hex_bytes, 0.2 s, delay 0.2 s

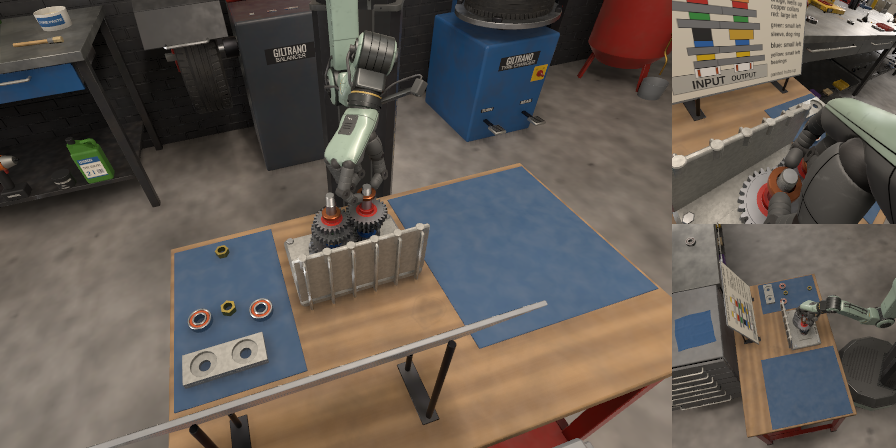R 33 495 574, 21 96 -18, -68 1 -73, 18, tips 22 30 129, 23 81 131, 8 54 75, -14 52 67. Base. Camera 666, -4 70 71, 100 6 0

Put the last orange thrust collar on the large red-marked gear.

7E07FD88E800800800FA380B80C7FC800800800800800800800800800800800800
